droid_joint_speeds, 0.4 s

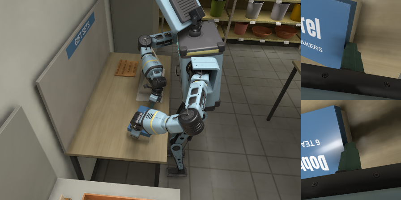R joints 97 -15 -114 100 -111 68 141, 265 149 87, 21 11 -97, -29 -94 -17, 0. L joints 98 81 -117 112 97 -52 3, 345 376 85, 6 -34 -94, 36 88 -30, 0. Torso joints 511. Base. Camera 273 1261 1162, 0 -74 -67, -100 -2 2

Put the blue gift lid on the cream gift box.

[-0.05, 0.15, 0.11, 0.21, -0.09, 0.17, 0.03, 1.00, 0.06, 0.06, 0.04, -0.07, 0.10, -0.11, -0.14, 1.00, 0.000, 0.000, 0.000, 0.000]
